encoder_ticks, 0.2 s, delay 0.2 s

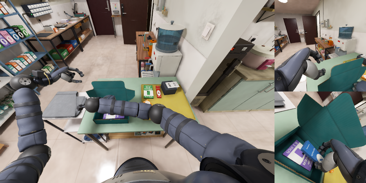R joints 53 -12 -76 77 8 -106 71, 501 119 939, 1 -25 -97, 100 -8 3, 32, tips 14 21 124, 24 69 126, 6 67 124, -10 43 56, -22 42 51. L joints 30 29 10 96 70 -75 4, 607 279 1126, 19 -66 -72, -93 10 -35, 26, tips 15 -26 124, 24 -67 125, 6 -68 125, -10 -40 66, -21 -39 60. Torso joints 779. Base. Head -8 48. Camera 129 -9 1488, 66 -9 -74, -13 -99 0
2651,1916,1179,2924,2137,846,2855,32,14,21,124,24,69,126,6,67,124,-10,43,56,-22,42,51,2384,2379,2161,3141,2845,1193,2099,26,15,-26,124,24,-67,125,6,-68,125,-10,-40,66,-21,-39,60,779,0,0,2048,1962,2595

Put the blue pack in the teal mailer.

2672,1897,1155,2890,2161,856,2888,17,16,36,121,23,59,124,6,63,123,-10,42,56,-22,42,51,2386,2379,2161,3140,2846,1192,2100,26,15,-26,124,24,-67,125,7,-68,125,-11,-40,66,-20,-39,60,777,0,0,2048,1963,2594
